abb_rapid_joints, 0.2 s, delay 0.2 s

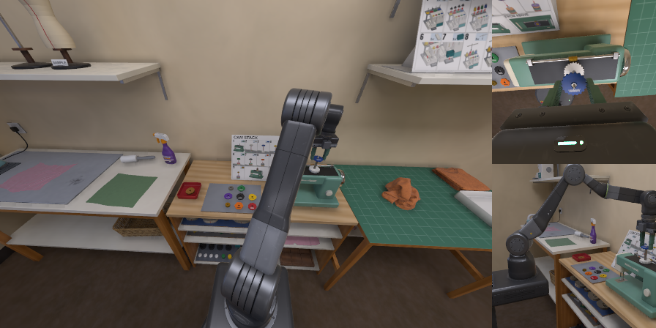R joints 24 47 52 0 80 -25, 612 -313 295, 0 0 -100, 2 -100 0, 48. Torso joints 482. Base. Camera -82 4 777, 79 5 -62, 7 -100 0
MoveAbsJ [23.7,47.4,52.4,0.0,80.1,-24.8], vmax, fine, tool0;
g_MoveTo 48.3;
Set_torso [482.1];
Set_base [0.0,0.0,0.0];

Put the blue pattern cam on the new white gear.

MoveAbsJ [23.7,49.8,55.7,0.0,74.5,-24.9], vmax, fine, tool0;
g_MoveTo 38.4;
